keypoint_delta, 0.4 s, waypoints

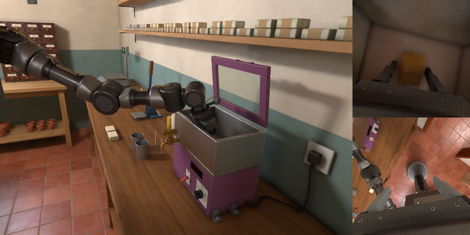R -351 -59 517, 0 100 0, -35 0 -94, 110. L 141 393 773, 34 93 15, 41 -1 -91, 73. Camera 592, 1 36 93, 100 -3 0

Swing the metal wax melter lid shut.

R500500500 L494457502506496493507502493
